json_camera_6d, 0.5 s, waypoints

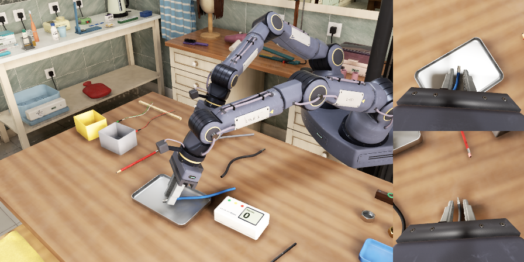R 11 27 1217, -35 90 26, -54 -42 73, 22. L -70 175 972, -41 84 36, -27 -49 83, 22. Camera 668, -3 -86 -51
{"right": {"position": [0.011, 0.027, 1.217], "rotation": [-0.769, -0.118, -0.628, -0.536, -0.418, 0.734], "gripper": 0.022}, "left": {"position": [-0.070, 0.175, 0.972], "rotation": [-0.869, -0.243, -0.431, -0.273, -0.490, 0.828], "gripper": 0.022}}

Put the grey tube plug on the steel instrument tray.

{"right": {"position": [0.016, 0.009, 1.214], "rotation": [-0.769, -0.117, -0.628, -0.536, -0.419, 0.733], "gripper": 0.060}, "left": {"position": [-0.060, 0.157, 0.964], "rotation": [-0.867, -0.249, -0.431, -0.273, -0.487, 0.830], "gripper": 0.030}}
